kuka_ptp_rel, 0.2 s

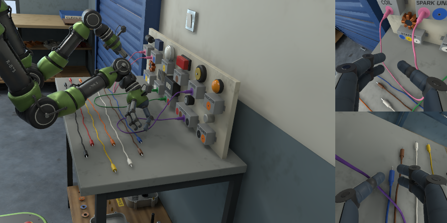R joints -28 19 90 -43 -91 159, 566 -153 49, -7 -82 -57, -89 -20 40, 20, tips 0 -19 145, 12 18 147, -12 18 146. L joints 2 13 128 4 -97 93, 597 316 191, 52 61 -60, 47 -79 -40, 20, tips 0 19 146, 12 -18 147, -12 -18 147. Torso joints 547. Base. Camera 229 -1190 580, 35 85 -39, 93 -34 9

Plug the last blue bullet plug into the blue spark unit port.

R: GRIP(20.0)
L: PTP_REL {A1 0.47, A2 1.24, A3 -3.43, A4 -8.46, A5 1.58, A6 7.62}
L: GRIP(19.7)
